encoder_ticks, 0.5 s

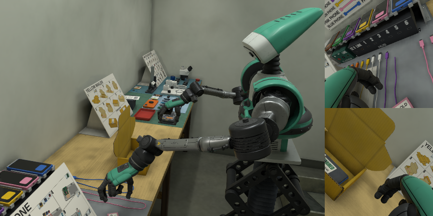R joints 18 56 -25 131 33 -67 36, 457 -187 952, 15 4 -99, 96 24 16, 56, tips 15 11 124, 24 82 125, 6 82 125, -10 41 65, -22 39 59. L joints 102 78 -119 105 45 -51 76, 509 421 903, 3 1 -100, -90 -44 -3, 62, tips 15 -8 124, 24 -85 125, 6 -85 125, -10 -40 66, -21 -39 60. Torso joints 297. Base. Camera 204 1251 1540, 18 -92 -33, -97 -22 6
2256,2685,1761,3537,2425,1285,2461,56,15,11,124,24,82,125,6,82,125,-10,41,65,-22,39,59,3206,2933,692,3243,2560,1468,2907,62,15,-8,124,24,-85,125,6,-85,125,-10,-40,66,-21,-39,60,297,0,0,2048

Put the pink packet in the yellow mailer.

2190,2765,1826,3550,2481,1357,2448,56,15,11,124,23,83,125,6,83,125,-10,41,65,-21,39,58,3200,2924,696,3222,2562,1456,2924,62,15,-8,124,24,-85,125,6,-85,125,-10,-41,65,-21,-39,60,297,0,0,2048
